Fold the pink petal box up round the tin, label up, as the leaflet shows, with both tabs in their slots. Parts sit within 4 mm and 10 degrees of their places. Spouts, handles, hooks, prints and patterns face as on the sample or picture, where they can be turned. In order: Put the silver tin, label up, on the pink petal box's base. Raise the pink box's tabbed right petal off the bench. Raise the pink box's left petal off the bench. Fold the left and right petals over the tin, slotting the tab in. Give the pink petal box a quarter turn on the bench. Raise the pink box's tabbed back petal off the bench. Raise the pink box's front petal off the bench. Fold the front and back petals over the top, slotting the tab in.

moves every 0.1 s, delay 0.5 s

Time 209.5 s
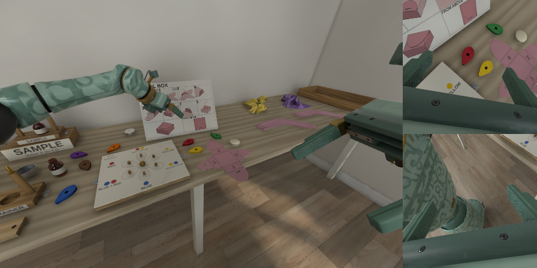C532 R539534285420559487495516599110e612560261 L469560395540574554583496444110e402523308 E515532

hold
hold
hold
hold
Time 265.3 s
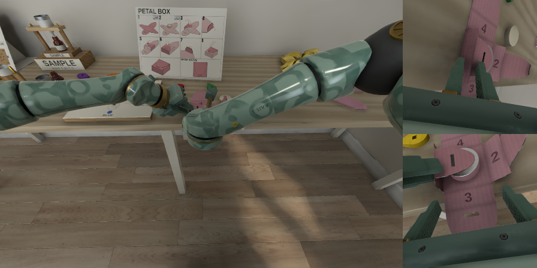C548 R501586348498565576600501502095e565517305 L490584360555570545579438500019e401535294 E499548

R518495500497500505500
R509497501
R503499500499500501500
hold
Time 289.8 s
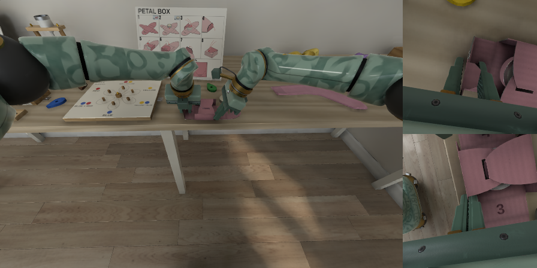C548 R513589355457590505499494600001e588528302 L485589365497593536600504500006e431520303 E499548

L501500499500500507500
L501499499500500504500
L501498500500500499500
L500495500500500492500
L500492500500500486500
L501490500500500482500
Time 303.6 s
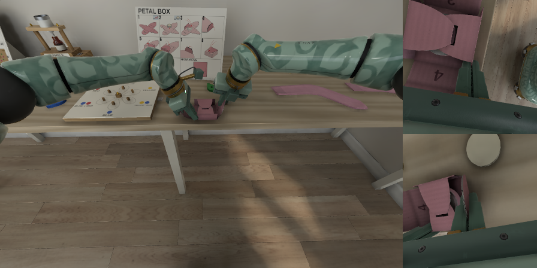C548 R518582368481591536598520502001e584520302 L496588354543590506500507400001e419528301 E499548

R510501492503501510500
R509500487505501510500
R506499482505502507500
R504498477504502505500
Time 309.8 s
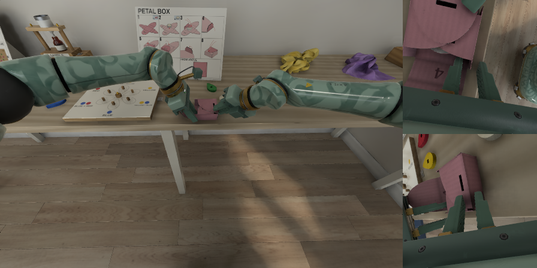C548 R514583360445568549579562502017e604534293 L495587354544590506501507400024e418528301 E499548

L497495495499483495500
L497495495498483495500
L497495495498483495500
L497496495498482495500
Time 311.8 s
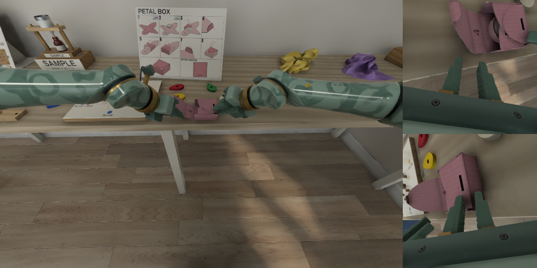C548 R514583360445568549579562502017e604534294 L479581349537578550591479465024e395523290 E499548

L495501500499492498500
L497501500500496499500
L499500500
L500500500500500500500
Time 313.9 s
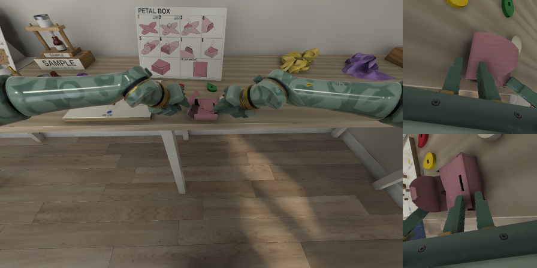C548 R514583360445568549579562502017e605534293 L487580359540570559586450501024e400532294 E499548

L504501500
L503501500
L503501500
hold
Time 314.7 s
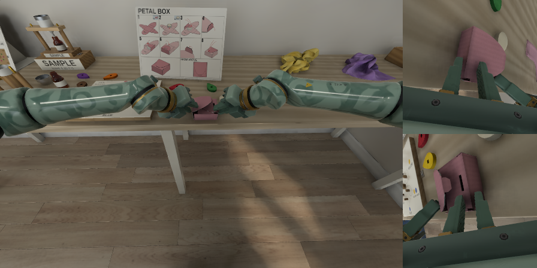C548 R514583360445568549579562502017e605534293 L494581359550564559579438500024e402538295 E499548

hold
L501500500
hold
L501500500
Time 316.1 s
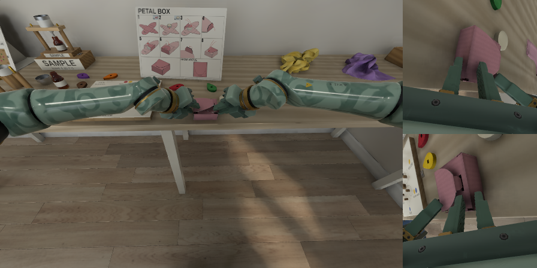C548 R514583360445568549579562502017e605534293 L495582359550564559579438500024e403539295 E499548

R500500499 L500500500
R501497499 L500497499
R502493498 L499493498
R504488496e504491497 L496488496
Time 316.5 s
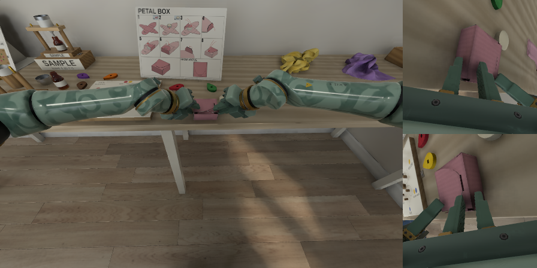C548 R514583360445568549579562502017e605534294 L495582359550563559579438500024e403539295 E499548

R508483492e509488493 L492483492
R511481489e512489490 L489481489
R508487492e510493492 L492487492
R503495497 L497495497
hold
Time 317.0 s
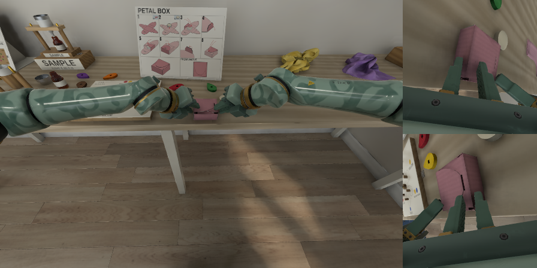C548 R515581359446568549579562502016e605533293 L495581359550564559579438501024e403539295 E499548

hold
R502495495502501498540 L497495495501500502540
R506492490503502495540 L494491489501500504540
R511486483504503492540 L488484481502499508530
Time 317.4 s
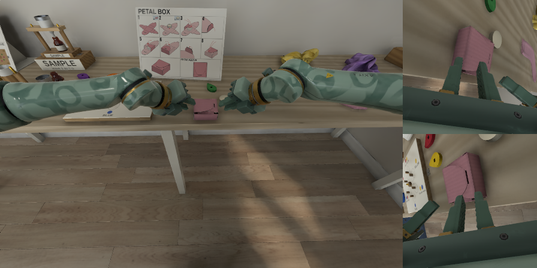C548 R518576356446568549579562502016e609529290 L492575356550564559579438500024e398535293 E499548

R515481477506504488516 L483478474502498512500
R517478473508505486500 L480474470503498514500e492464490
R517478475507505487500 L481476471503499514500
R513484481505504490500 L485482478502499511500
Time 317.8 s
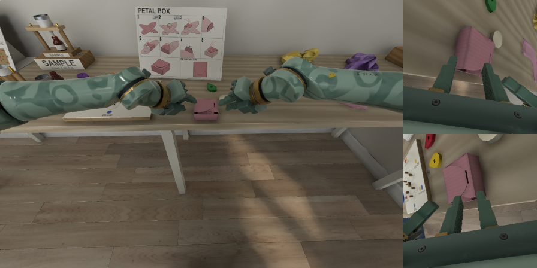C548 R519574355448569550580560502038e609528289 L491574355548564560580440500055e398534292 E499548

R508490488503502493500 L491489486500499507500
R504495494502501496500 L496495493
L499498498500500501500
hold
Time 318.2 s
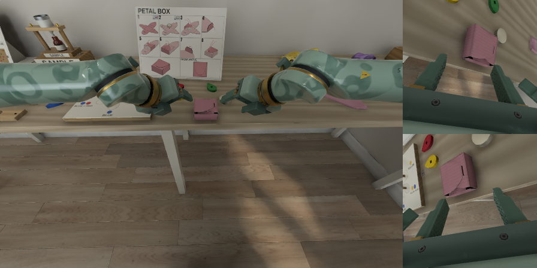C548 R525566346463571560589545502070e613521286 L483565344536569563589454499070e394524289 E499548

hold
L500500499
hold
hold
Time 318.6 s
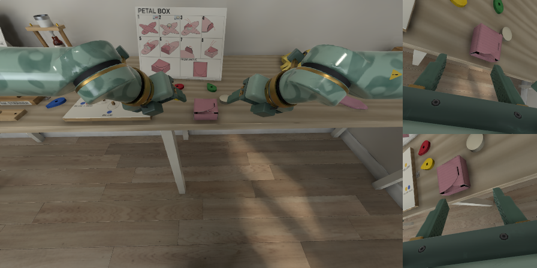C548 R529562341471571565593538501070e614516283 L480561339529571564593462500070e393516287 E499548

hold
hold
hold
hold
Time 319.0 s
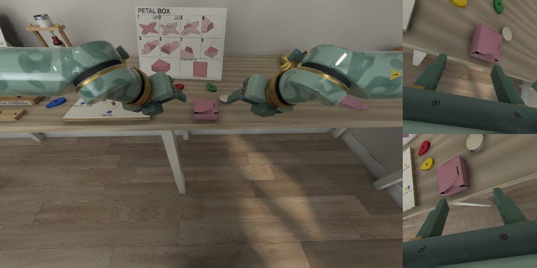C548 R529562341471571564593537501070e614515283 L480561339529571564593462500070e393516287 E499548

hold
hold
hold
hold
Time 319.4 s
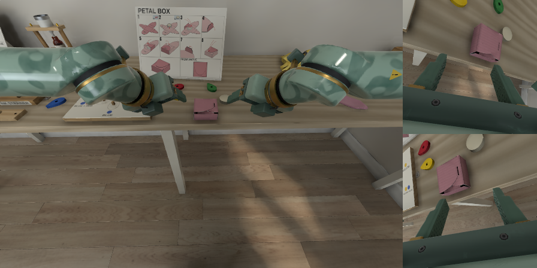C548 R528562341471571564593537501070e614515283 L480561339529571564593462500070e393516287 E499548

done
